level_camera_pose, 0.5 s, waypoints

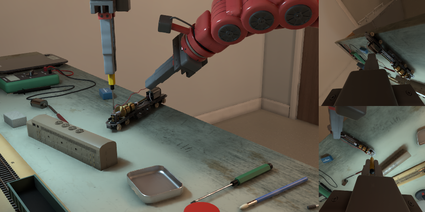R -94 164 715, 0 100 0, -6 0 -100, 10. L -23 231 835, -62 62 48, 1 61 -79, 0. Camera 1140, -1 32 95, 100 3 0
R477541429500600500494500400010 L494558459438562548501561421000

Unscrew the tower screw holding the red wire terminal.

R477541428500600501424500436001 L494558459438563547502561421000
